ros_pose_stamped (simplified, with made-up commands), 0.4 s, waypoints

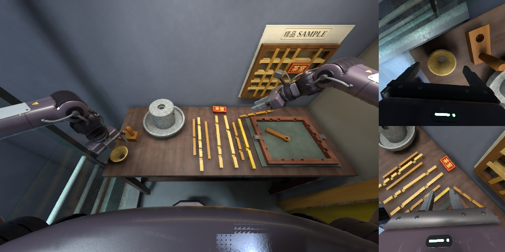R 583 -329 182, 33 47 -82, 81 -58 0, 38. L 396 345 77, 0 -1 -100, 87 -50 0, 110. Base. Head 0 53. Camera 129 0 616, 60 0 -80, 0 -100 0
right_pose: {position: {x: 0.5826, y: -0.3289, z: 0.1820}, orientation: {x: -0.848, y: -0.437, z: -0.266, w: 0.138}}
right_gripper: {position: 0.0379}
left_pose: {position: {x: 0.3955, y: 0.3450, z: 0.0771}, orientation: {x: 0.865, y: 0.501, z: -0.003, w: 0.002}}
left_gripper: {position: 0.1100}
base: {forward: 0.0000, left: 0.0000, turn_left: 0.000}
head: {pan: -0.001, tilt: 0.919}

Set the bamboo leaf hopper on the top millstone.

right_pose: {position: {x: 0.5824, y: -0.3291, z: 0.1820}, orientation: {x: -0.848, y: -0.437, z: -0.266, w: 0.139}}
left_pose: {position: {x: 0.3958, y: 0.3436, z: 0.0602}, orientation: {x: 0.865, y: 0.501, z: -0.002, w: 0.000}}
base: {forward: 0.0000, left: -0.0001, turn_left: 0.000}
